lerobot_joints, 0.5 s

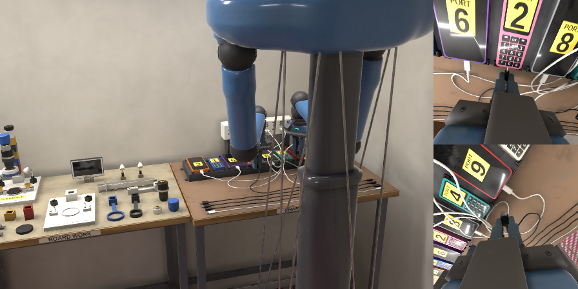R joints -8 5 108 0 -113 53, 452 -161 917, 1 0 -100, -70 -71 0, 15. L joints -27 12 90 0 -102 27, 467 20 869, 1 0 -100, -1 -100 0, 8. Torso joints 744. Base. Camera -1219 605 1608, 91 -22 -34, -25 -97 -3
{"right_j1.pos": -8.5, "right_j2.pos": 4.9, "right_j3.pos": 108.1, "right_j4.pos": -0.3, "right_j5.pos": -112.6, "right_j6.pos": 53.1, "right_grip.pos": 16, "left_j1.pos": -26.9, "left_j2.pos": 12.4, "left_j3.pos": 89.6, "left_j4.pos": -0.1, "left_j5.pos": -101.7, "left_j6.pos": 26.5, "left_grip.pos": 8, "t1.pos": 744.3, "forward.pos": 0.0, "left.pos": 0.0, "turn_left.pos": 0.0}

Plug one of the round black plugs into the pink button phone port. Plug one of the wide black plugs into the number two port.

{"right_j1.pos": -8.4, "right_j2.pos": 5.3, "right_j3.pos": 107.4, "right_j4.pos": -0.3, "right_j5.pos": -112.5, "right_j6.pos": 53.0, "right_grip.pos": 0, "left_j1.pos": -25.9, "left_j2.pos": 15.2, "left_j3.pos": 85.6, "left_j4.pos": -0.5, "left_j5.pos": -99.8, "left_j6.pos": 25.4, "left_grip.pos": 0, "t1.pos": 744.2, "forward.pos": -0.4, "left.pos": 0.0, "turn_left.pos": 0.0}
